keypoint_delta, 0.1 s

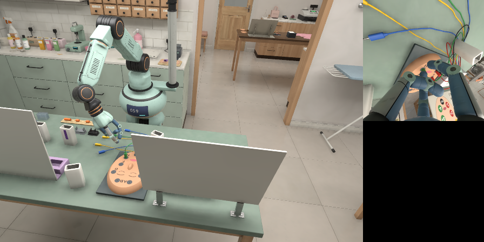R -283 655 847, 46 89 -7, 88 -46 -13, 26, tips 0 28 102, 15 9 146, -15 8 146. Base. Camera 755, 2 54 84, 100 -4 0

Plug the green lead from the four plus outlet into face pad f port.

R523494528435511511452530509t500500500i500500500m499500499 B500500500
